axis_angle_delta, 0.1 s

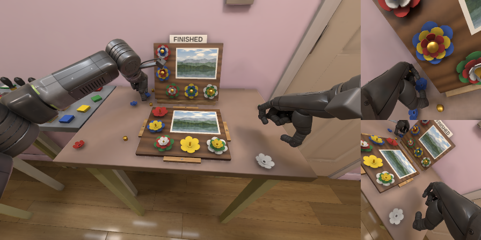R 472 -218 914, 0 0 -100, 93 36 0, 27, tips 16 18 107, 16 76 108, 6 43 75, -10 40 66, -22 39 59. L 719 184 855, 0 0 -100, -99 -16 0, 18, tips 16 -22 106, 17 -68 107, 6 -43 71, -10 -40 63, -22 -40 57. Base. Head 3 26. Camera 240 4 1168, 73 5 -69, 5 -100 -2

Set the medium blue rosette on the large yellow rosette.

right position: 0.0 0.0 0.0; thumb: 0.0 0.0 0.0; index: 0.0 0.1 0.0; middle: 0.0 0.0 0.0; ring: 0.0 0.0 0.0; little: 0.0 0.0 0.0
left position: -0.8 -0.2 2.1; rotation: 0.03 0.02 -1.00 0.3; gripper: 1.7; thumb: 0.0 0.0 0.0; index: 0.0 0.2 0.0; middle: 0.0 0.0 0.0; ring: 0.0 0.0 0.0; little: 0.0 0.0 0.0
base: 0.0 0.0 0.0
head: 0.1 0.0
